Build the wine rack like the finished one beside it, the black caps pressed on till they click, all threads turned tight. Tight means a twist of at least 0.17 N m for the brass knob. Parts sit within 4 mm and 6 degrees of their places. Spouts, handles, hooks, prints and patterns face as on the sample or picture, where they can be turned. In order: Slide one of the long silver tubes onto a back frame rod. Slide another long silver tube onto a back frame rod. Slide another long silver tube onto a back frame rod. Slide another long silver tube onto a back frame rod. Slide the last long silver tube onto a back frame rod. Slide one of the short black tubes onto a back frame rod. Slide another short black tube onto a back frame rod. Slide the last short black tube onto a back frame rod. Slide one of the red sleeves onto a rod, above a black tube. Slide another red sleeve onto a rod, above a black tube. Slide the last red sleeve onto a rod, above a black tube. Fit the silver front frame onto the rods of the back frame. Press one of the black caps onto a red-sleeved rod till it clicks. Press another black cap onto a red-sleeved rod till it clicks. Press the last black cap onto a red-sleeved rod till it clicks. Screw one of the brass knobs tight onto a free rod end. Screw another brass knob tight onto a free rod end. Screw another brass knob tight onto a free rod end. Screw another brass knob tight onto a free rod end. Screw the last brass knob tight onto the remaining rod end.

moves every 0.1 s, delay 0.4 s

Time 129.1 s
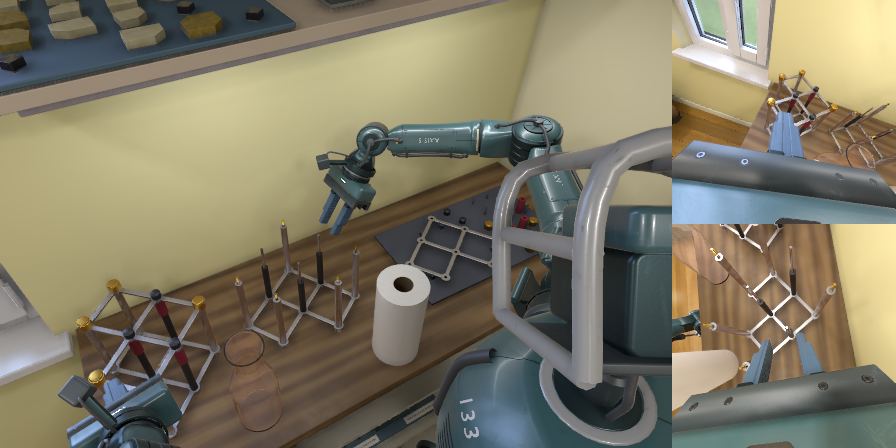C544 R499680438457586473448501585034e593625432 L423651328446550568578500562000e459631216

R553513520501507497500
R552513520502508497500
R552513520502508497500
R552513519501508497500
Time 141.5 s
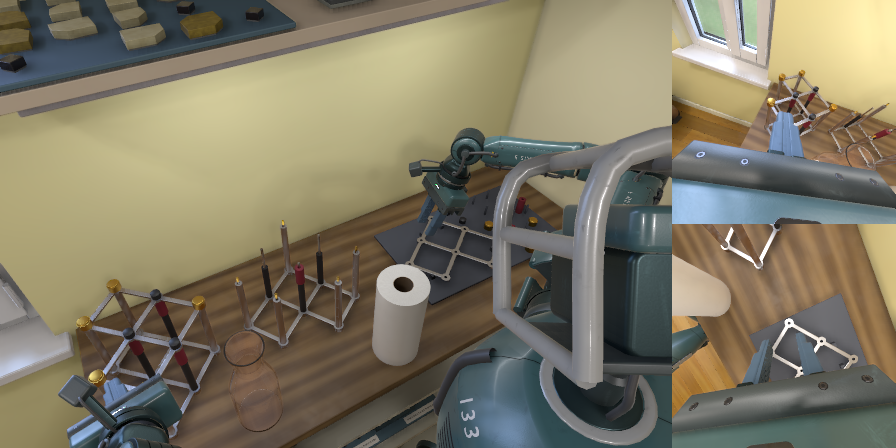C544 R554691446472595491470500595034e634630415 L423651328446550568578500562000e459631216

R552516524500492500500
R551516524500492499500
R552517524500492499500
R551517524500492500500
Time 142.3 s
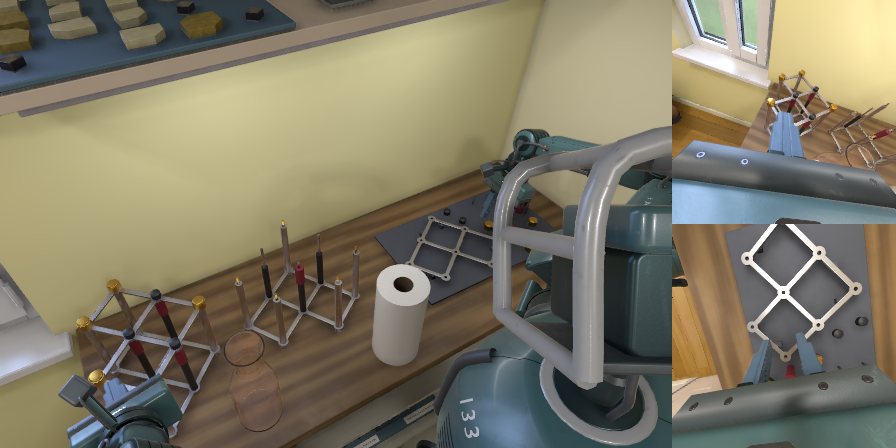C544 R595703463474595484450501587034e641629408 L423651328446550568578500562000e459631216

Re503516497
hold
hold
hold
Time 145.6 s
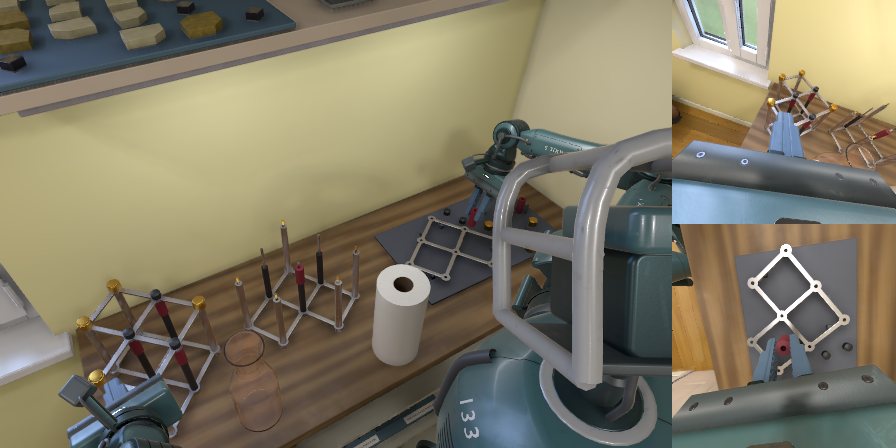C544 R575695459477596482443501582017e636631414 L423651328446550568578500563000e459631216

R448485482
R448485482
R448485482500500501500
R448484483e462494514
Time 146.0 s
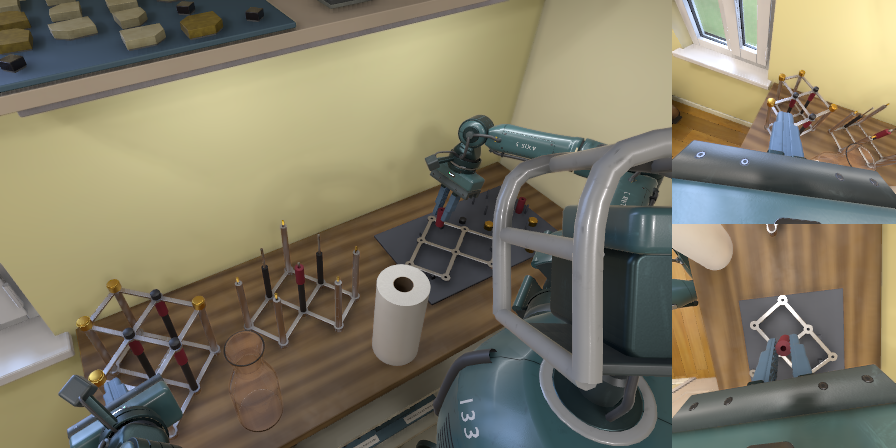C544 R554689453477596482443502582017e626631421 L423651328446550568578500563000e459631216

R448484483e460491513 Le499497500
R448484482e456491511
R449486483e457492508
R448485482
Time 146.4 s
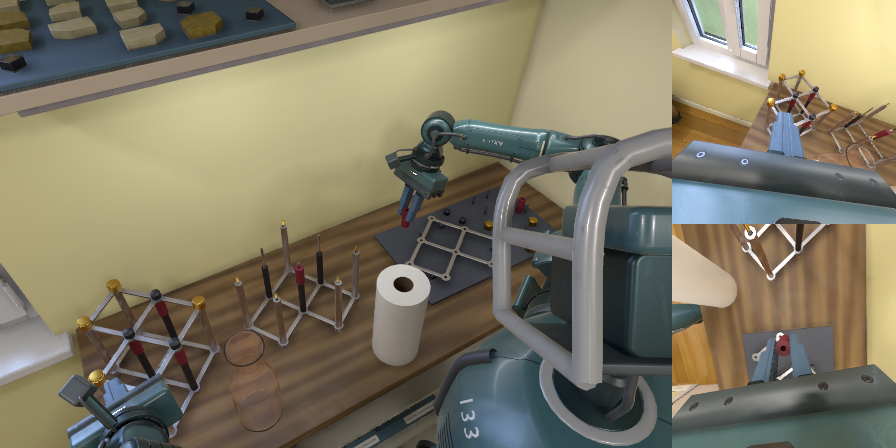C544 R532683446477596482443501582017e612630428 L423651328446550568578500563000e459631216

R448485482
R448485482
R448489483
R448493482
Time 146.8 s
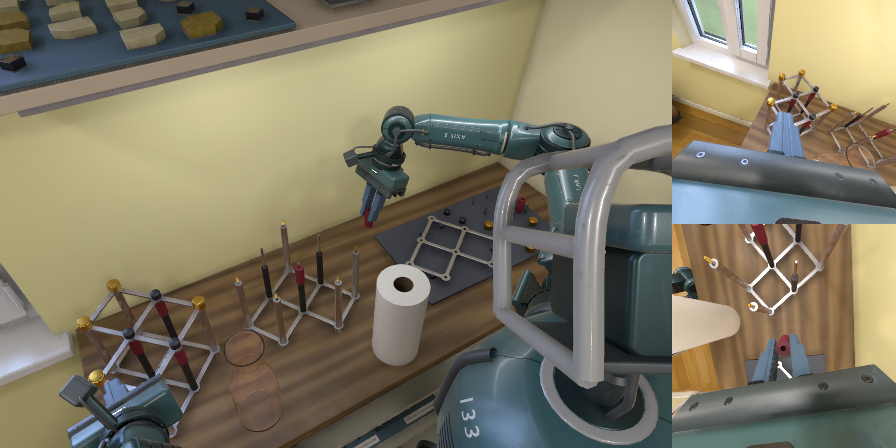C544 R510677440477596482443501582017e593626433 L423651328446550568578500563000e459631216

R447497482
R447499482
R447500482
R450502483
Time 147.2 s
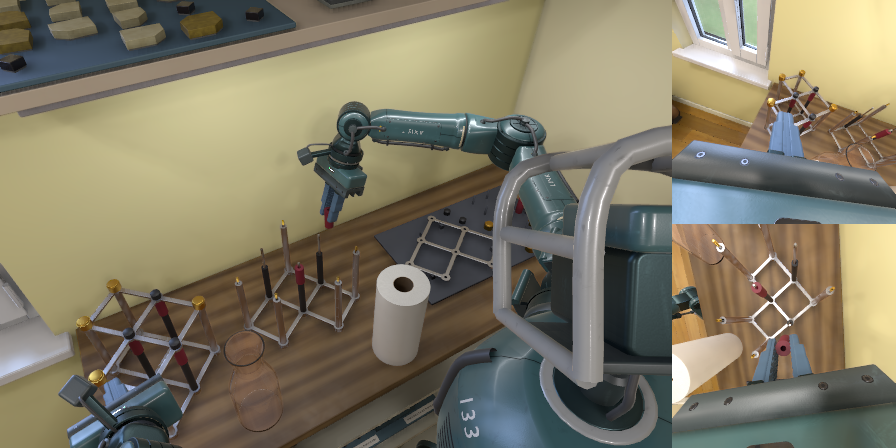C544 R488671433477596482443501582017e572623432 L423651328446550568578500563000e459631216

R462507487
R477512492
R491510498
hold
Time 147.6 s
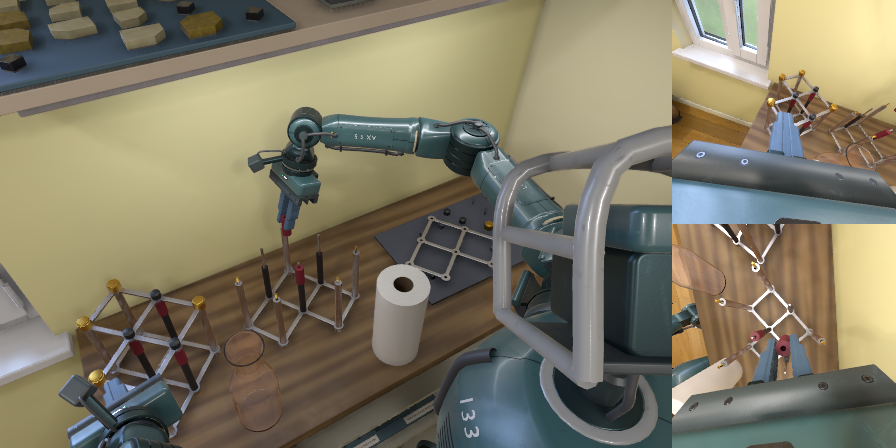C544 R469671428477596482443501582017e555623427 L423651328446550568578500563000e459631216

hold
hold
R500504500
R500509500
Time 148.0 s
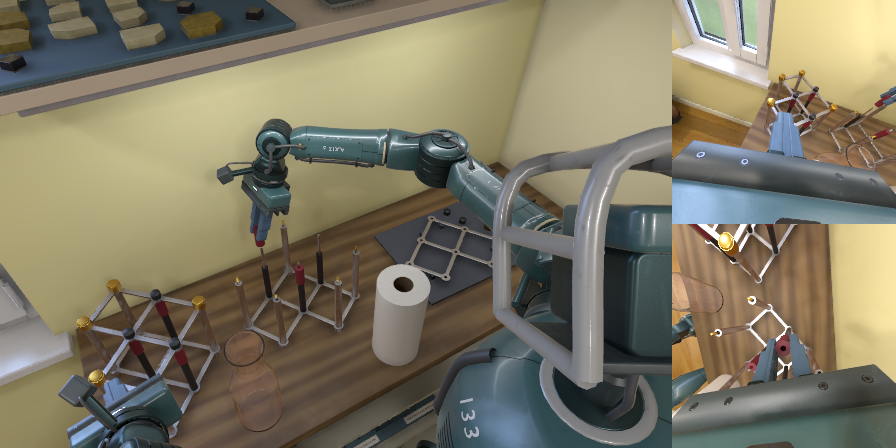C544 R457674424477596483443501582017e544625422 L423651328446550568578500562000e459631216

R500513500
R500513500
R500509500
hold
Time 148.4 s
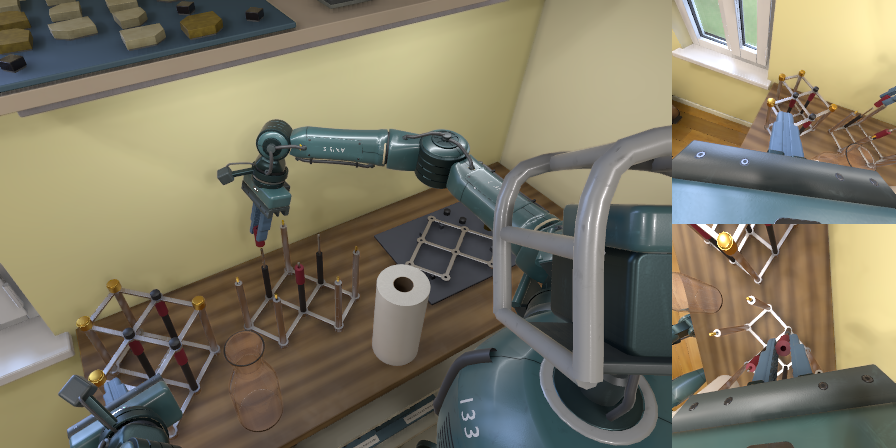C544 R457675424476596483443501582017e544625422 L423651328446550568578500562000e459631216

hold
hold
R500508500
R500518500
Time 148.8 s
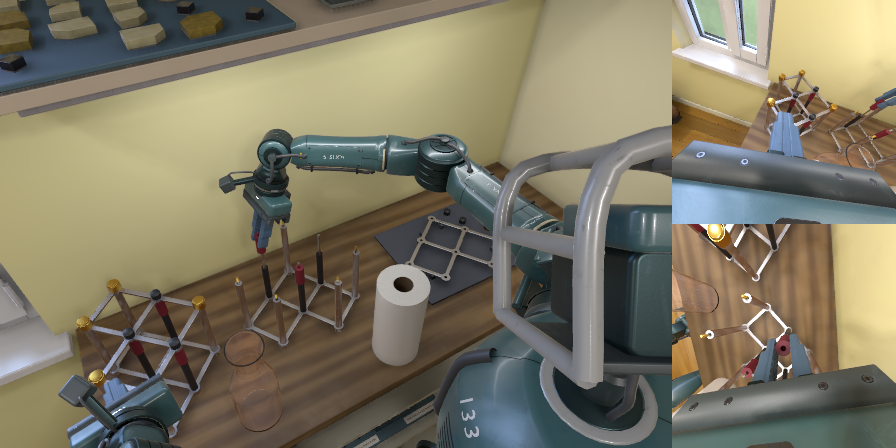C544 R457680424476596483443501582017e544627422 L423651328446550568578500563000e459631216

R500527500e499509500
R500529500
R500523500
R500515500
R500506500
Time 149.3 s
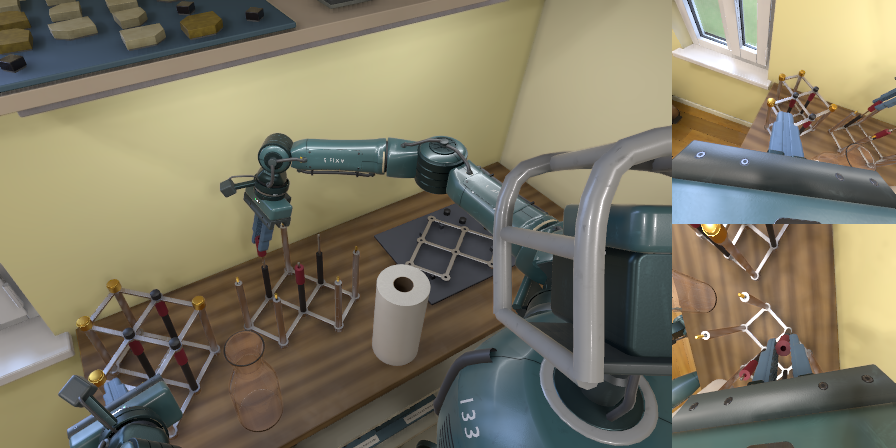C544 R457685424477596483443501582017e544630422 L423651328446550568578500563000e459631216

hold
hold
hold
R500500500500500499516
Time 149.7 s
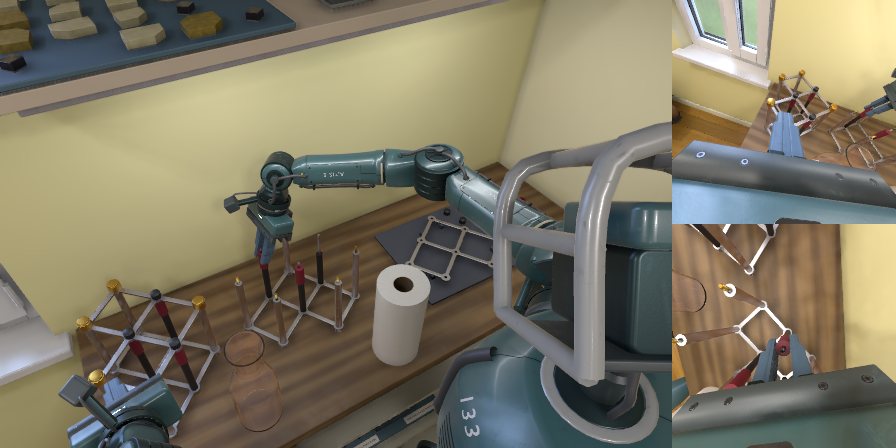C544 R458693424476596483443501582017e544632422 L423651328446550568578500562000e459631216

hold
R500500500500500500500
hold
hold
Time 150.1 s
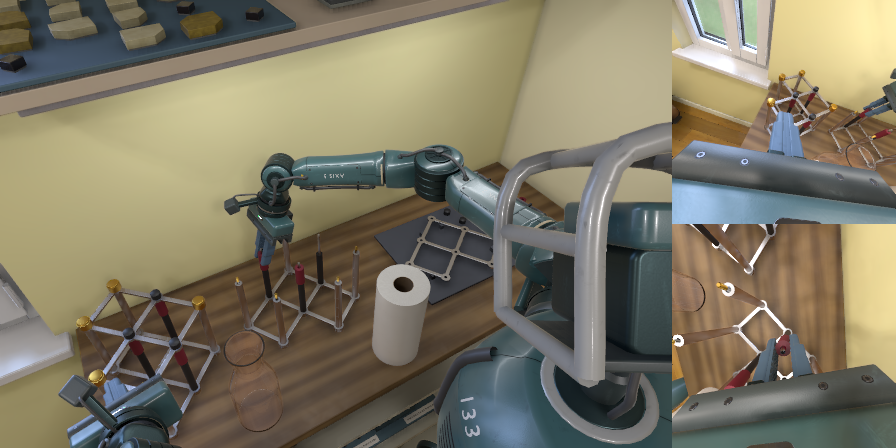C544 R458693424477596483443501582022e544632422 L423651328446550568578500563000e459631216

hold
R500486500
R502471501
R512462506500503500500
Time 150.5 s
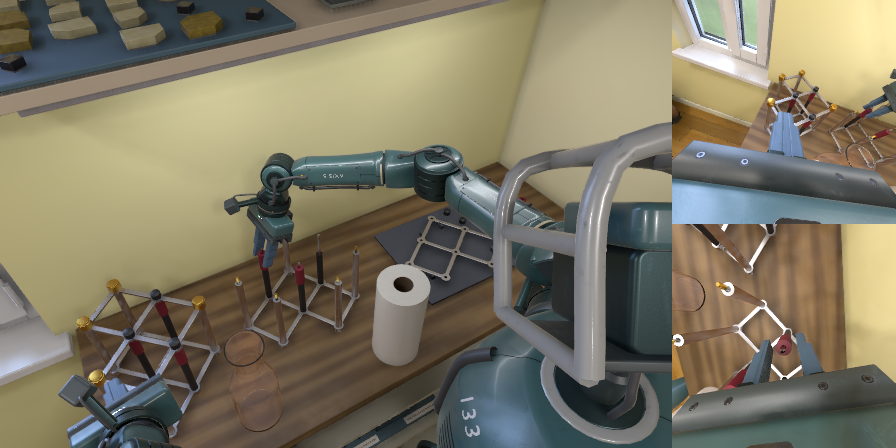C544 R458693424477596483443501582033e544632422 L423651328446550568578500563000e459631216

R526466513500506500500
R540477521500510500500
R549489524500512500500
R553497526500513500500
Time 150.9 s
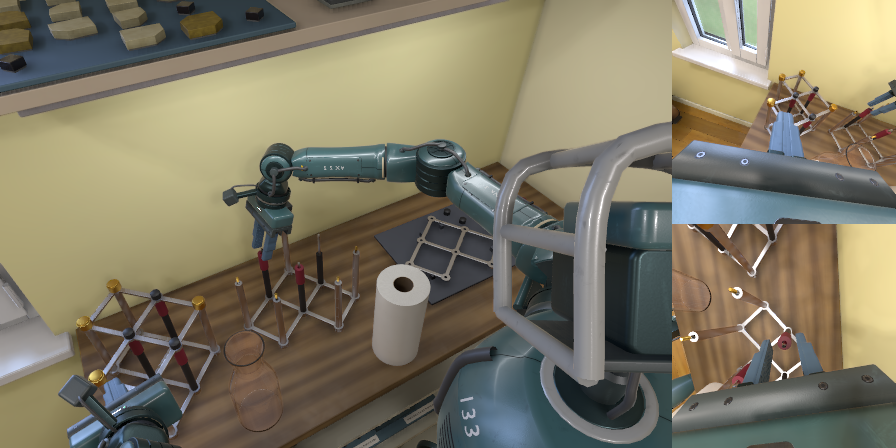C544 R459684425477596483444501583033e546628423 L423651327446550568578500563000e459631216

R553499526500513500500
R553504526499513499500
R552509526499513499500
R552512526500512499500
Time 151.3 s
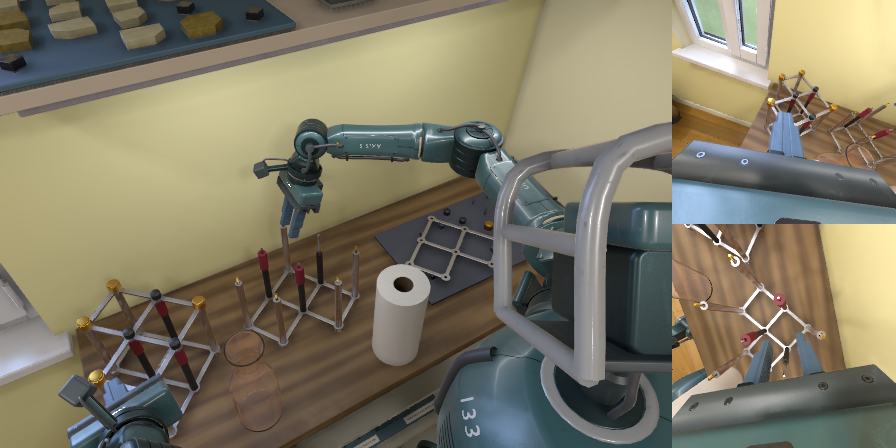C544 R479677434474596488458500591033e567625431 L423651328446550568578500562000e459631216

R552512526500512500500
R553512526500513500500
R553513526500513500500
R552512525500513500500
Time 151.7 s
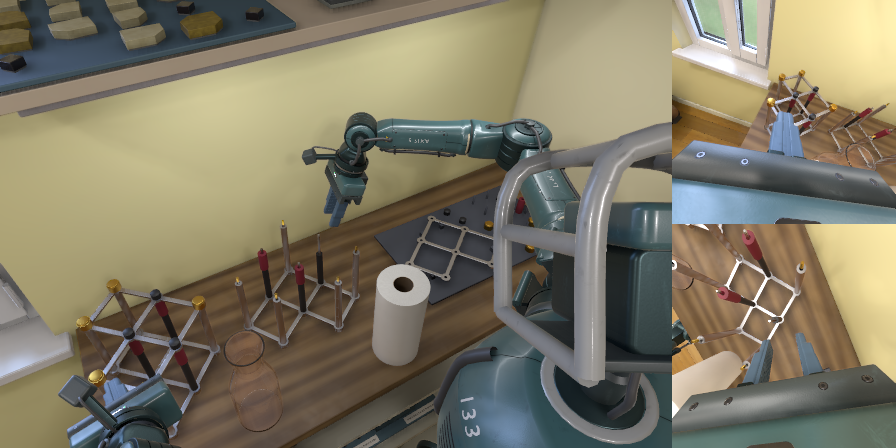C544 R501680443472596492476501597033e589627433 L423651328446550568578500562000e459631216

R552512526500513499500
R553512526500513499500
R553513526500512500500
R553512526500512500500e533505483
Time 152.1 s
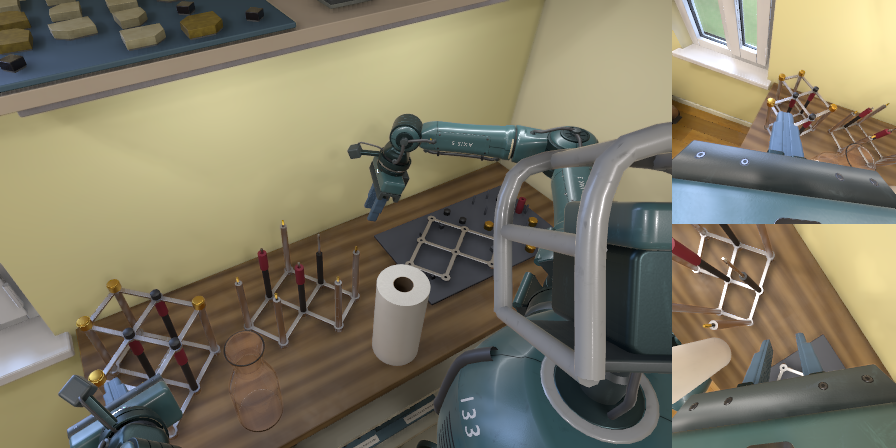C544 R523685453471596498494501600033e609629429 L423651328446550568578500562000e459631216

R553512526500513500500e530506483
R553512526500513500500
R553512526500513500500
R553512526500513499500
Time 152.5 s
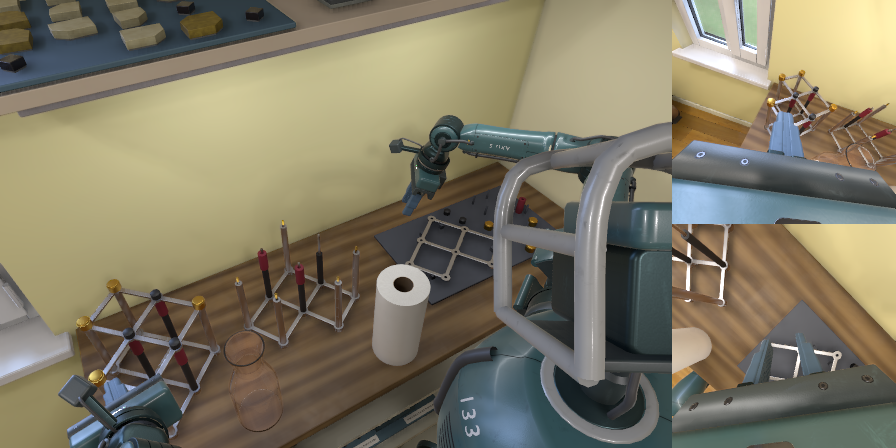C544 R545690463471596503512501599033e624630422 L423651327446550568578500562000e459631216

R553512525500513499500
R554512525500513500500
R553513526500513500500
R553512526500512500500
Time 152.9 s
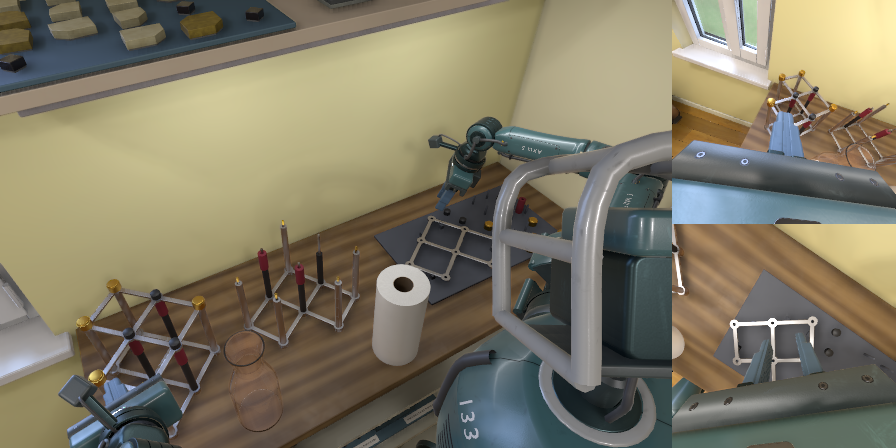C544 R567695473472596508531501595033e634631415 L423651328446550568578500563000e459632216

R554512526500512500500
R553512525500513500500
R552513525500513499500
R552513525500513499500
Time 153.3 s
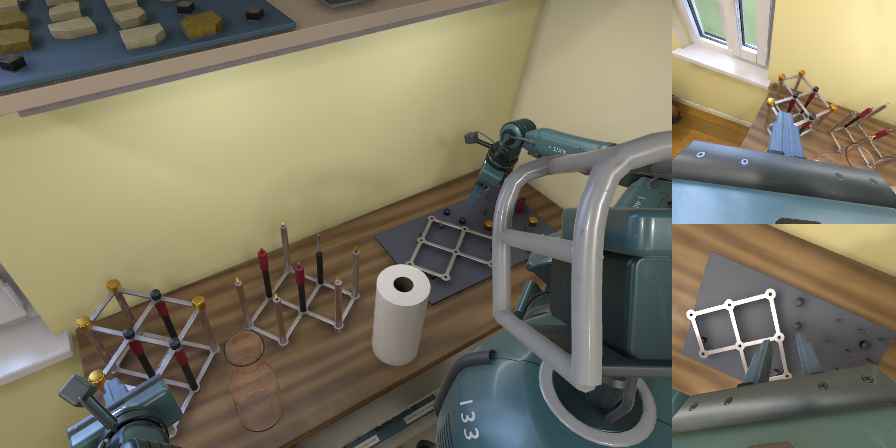C544 R590700483474596513548501588033e638630412 L423651328446550568578500562000e459632216

R551515525500512500500
R540516519501510500500
R527514513501507500500
R514509507
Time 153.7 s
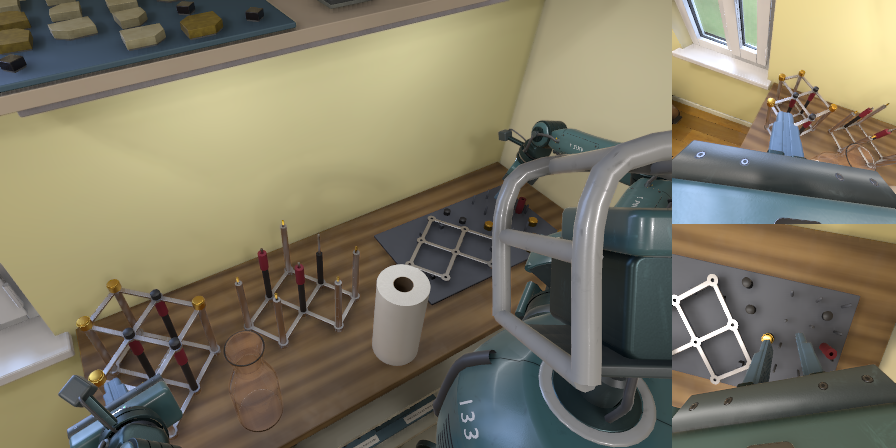C544 R610704491477596516561501579033e638630412 L423651328446550568578500562000e459632216

hold
hold
hold
hold
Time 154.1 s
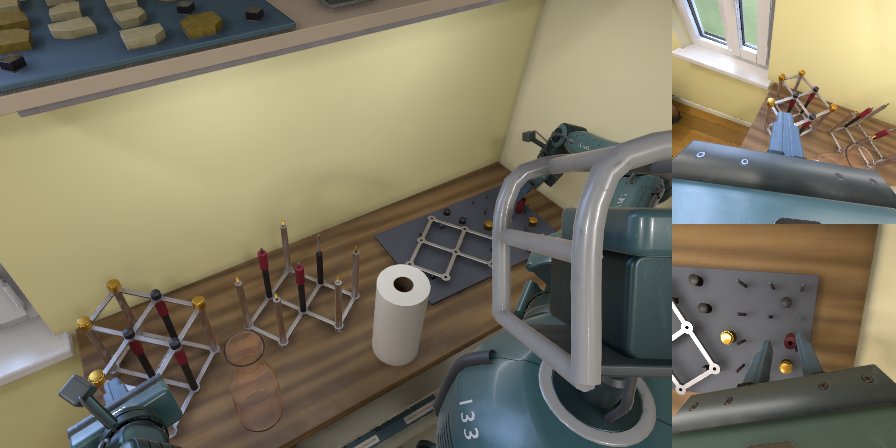C544 R625711498478596520571501571033e632632417 L423651328446550568578500563000e459632216

hold
hold
R499501499
hold
R500501500
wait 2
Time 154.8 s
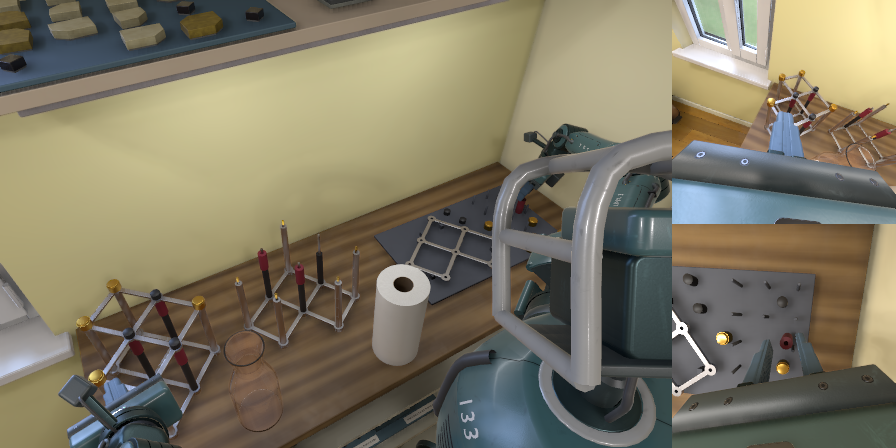C544 R625711498479596520571501571033e632632417 L423651328446550568578500563000e459632216

R501504500
R502509501
R502515501500500499500
R501517501
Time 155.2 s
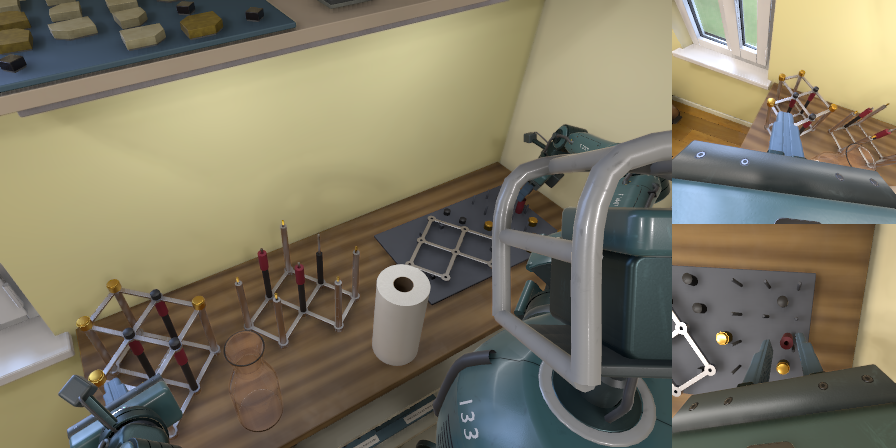C544 R625711498479596520571501571033e632633417 L423651328446550568578500563000e459632216

R501515500
R500510500
R500505500
hold
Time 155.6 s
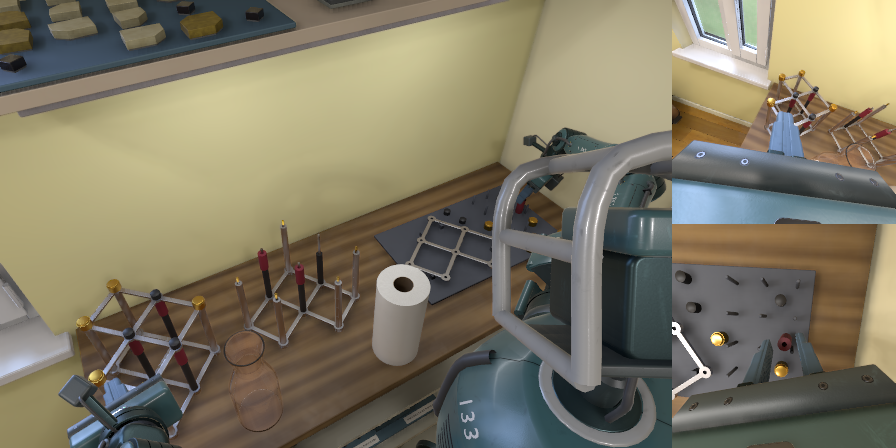C544 R626716498479596520571501571033e629634419 L423651328446550568578500562000e459632216

hold
hold
hold
hold
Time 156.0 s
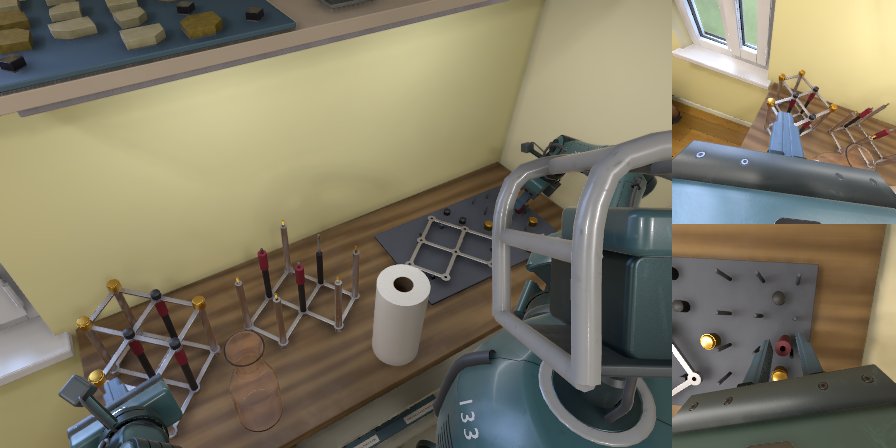C544 R626719498479596520571501571033e627634420 L423651328446550568578500563000e459632216

R501499500
hold
hold
hold
R500500500500500500476
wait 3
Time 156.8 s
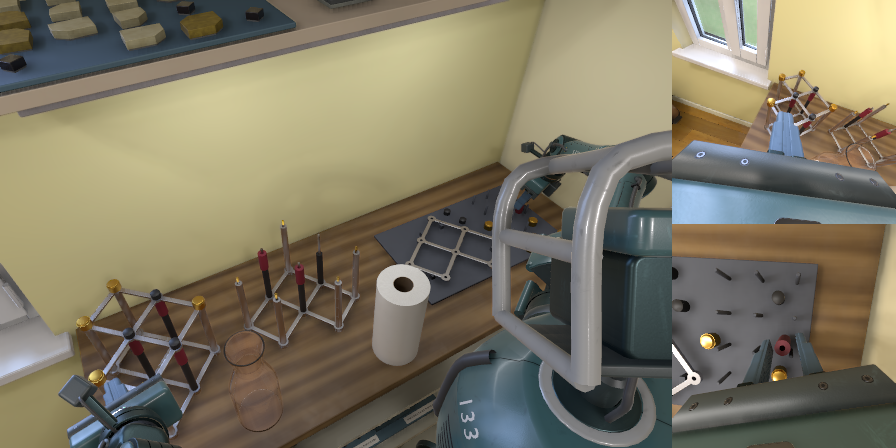C544 R626719498479596520571501571033e627634420 L423651328446550568578500563000e459632216

hold
hold
hold
hold
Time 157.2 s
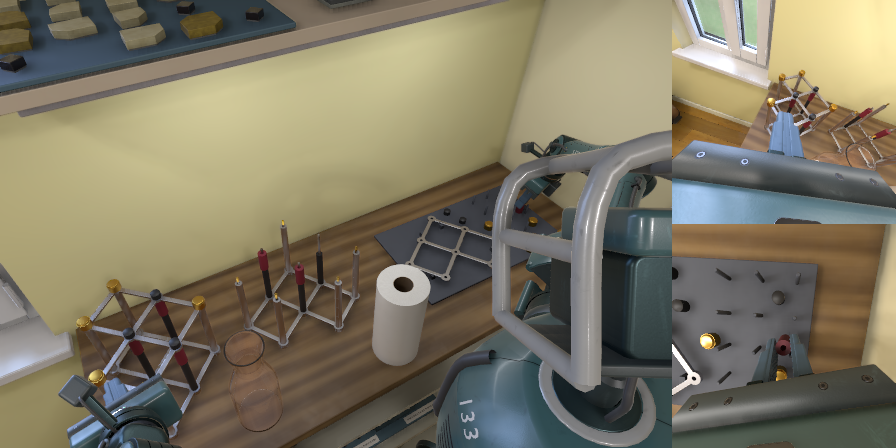C544 R626719498479596520571501571018e627634420 L423651328446550568578500563000e459632216

R499486499
R496473497
R485464492
R470464485
R459468481
R453476477
R450483476500500501500
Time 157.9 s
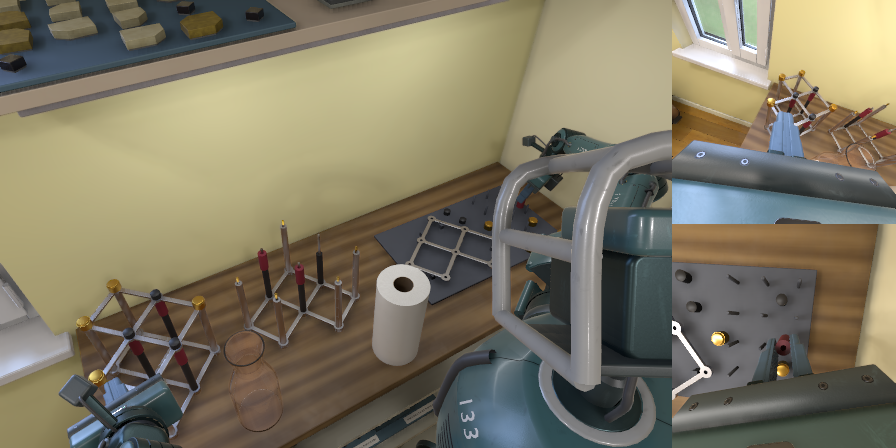C544 R623710496479596520571501570018e634632416 L423651328446550568578500563000e459632216

R449486475
R449487475
R449488474
R449488474
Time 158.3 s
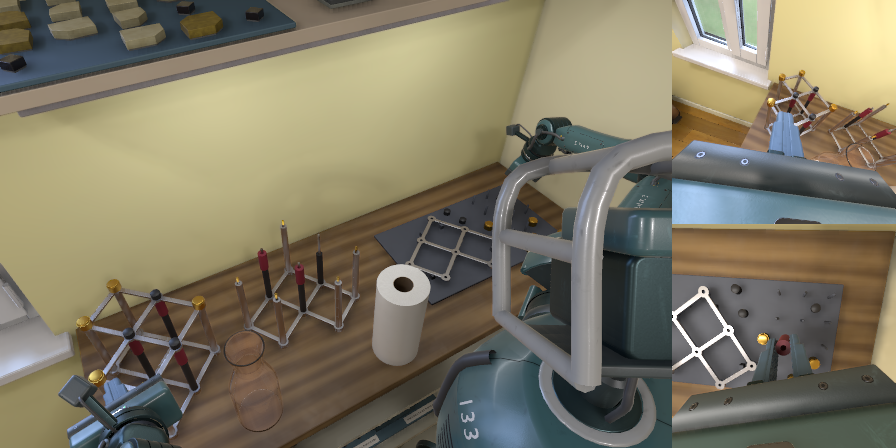C544 R605699488480596520571500570018e640627410 L423651328446550568578500563000e459632216

R449487475
R450487475
R450487475e486508513
R449487475
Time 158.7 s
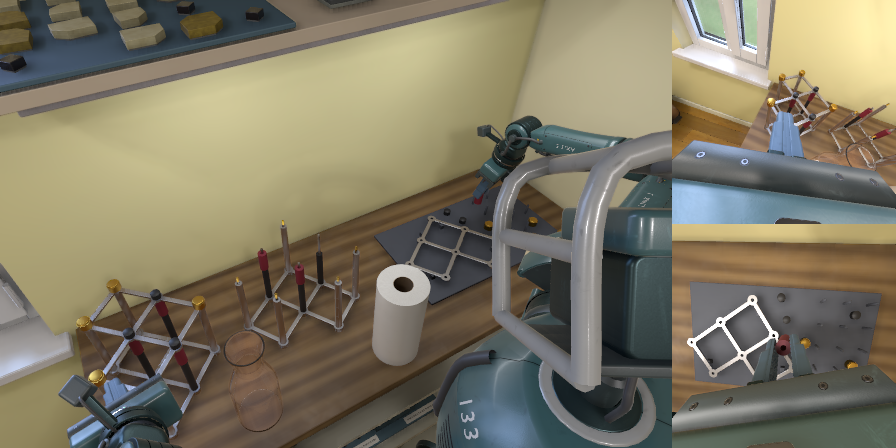C544 R583694479480596520571500570018e639625410 L423651328446550568578500563000e459632216

R449486475
R450487474
R450487474
R450487475
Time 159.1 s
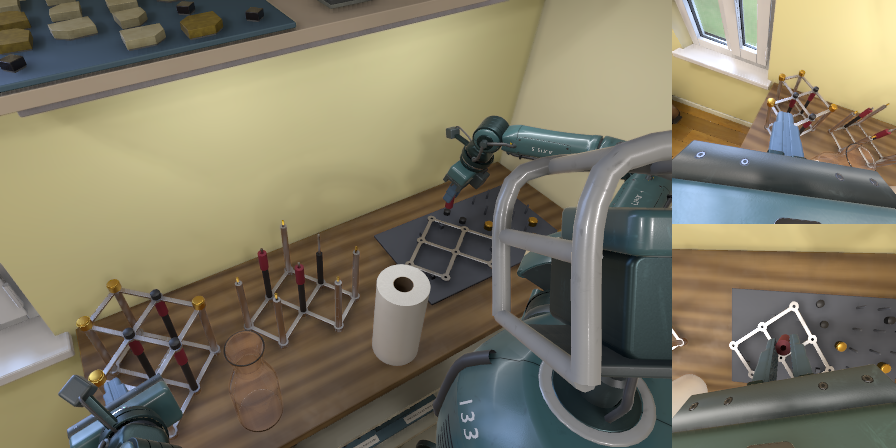C544 R565689470480596520571500570018e636626414 L423651328446550568578500563000e459632216

R450487475
R449487475
R449487474
R450487475
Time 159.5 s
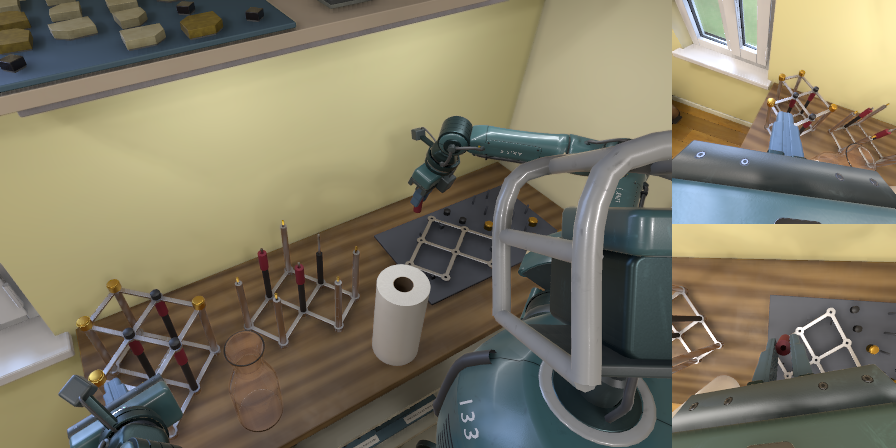C544 R541683459480596520571500570018e622630423 L423651328446550568578500563000e459632216

R450487475499501501500e451502511
R449487474e447501507
R450486474500500500500e446500504
R450488474e445500500
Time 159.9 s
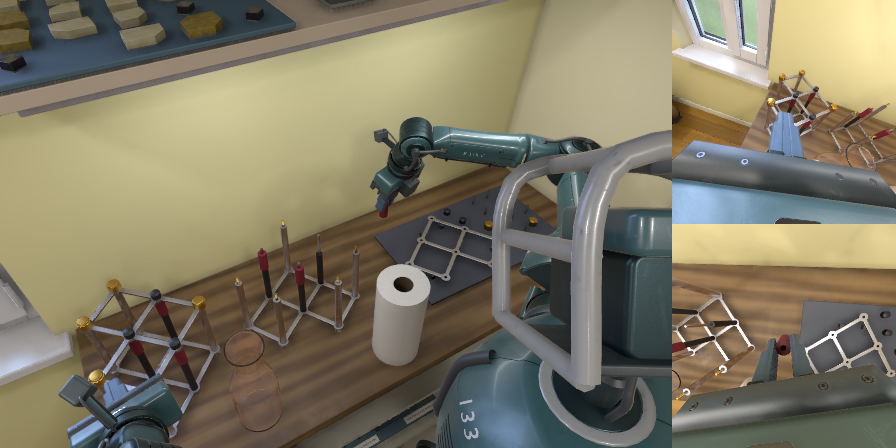C544 R523678451480596520571499571018e609633429 L423651328446550568578500563000e459632216

R453490476e450498497
R464500482
R479510490
R492510496
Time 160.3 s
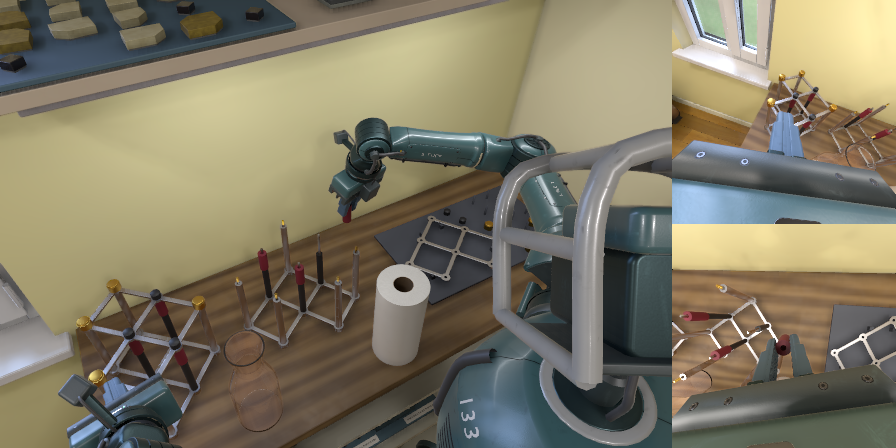C544 R499672440480596520571500570018e582634433 L423651328446550568578500563000e459632216

R498504499
hold
hold
R500503501e501496500 Le501495498
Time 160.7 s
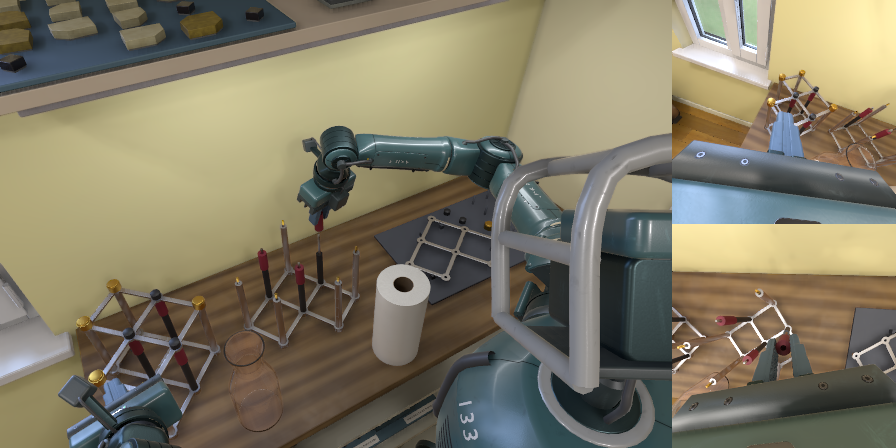C544 R488674435480596520571500570018e571635432 L423651328446550568578500563000e459632216

R500505501
R500506501501500500500
R501507501
R500508500
R500511500
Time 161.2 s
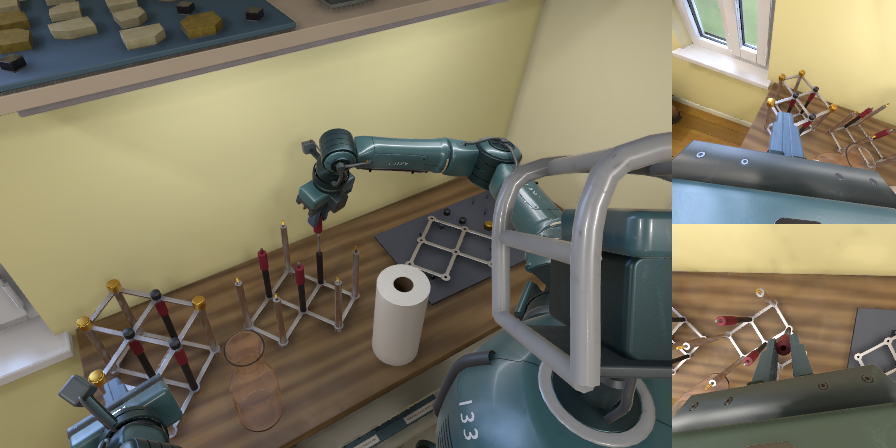C544 R488675435480596520571500570018e572634432 L423650328446550568578500562000e459630216

R500509500
hold
hold
hold
